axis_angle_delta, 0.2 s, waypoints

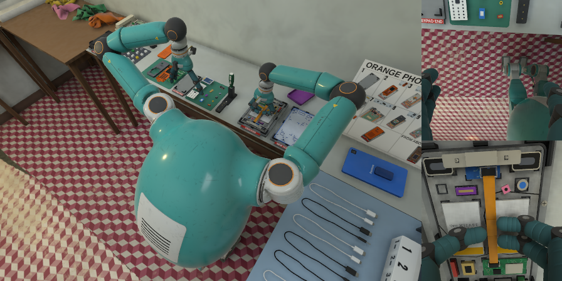R 465 15 14, 0 0 -100, -1 100 0, 11, tips 0 -14 129, 12 13 131, -12 13 131. L 277 279 200, 0 0 -100, 0 -100 0, 126, tips 0 75 145, 12 -74 147, -12 -74 147. Base. Camera -213 -258 827, 42 38 -82, 59 -80 -6

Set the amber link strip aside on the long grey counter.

right position: 0.0 0.0 -0.2; gripper: 1.0; thumb: 0.0 0.0 0.0; index: 0.0 0.0 0.0; middle: 0.0 0.0 0.0
left position: 0.0 0.0 0.0
base: 0.0 0.0 0.0
